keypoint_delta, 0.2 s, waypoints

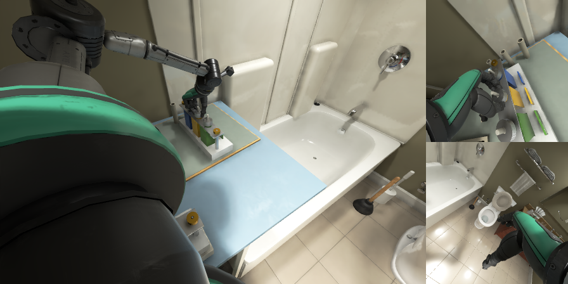R 584 43 -138, 0 100 0, 76 0 65, 96, tips 15 -12 123, 21 106 124, 4 106 125, -13 107 122, -28 104 102. L -70 399 605, -1 100 0, 69 0 -72, 27, tips 15 -25 124, 25 -66 125, 6 -66 125, -10 -43 56, -22 -41 51. Base. Head 50 42. Camera 555, -2 69 73, 100 2 0

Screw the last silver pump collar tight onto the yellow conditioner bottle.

R501500500 L500499500487500508514501492t503468488i497518494m499517493r500501500l501501501 B500500500 E500499
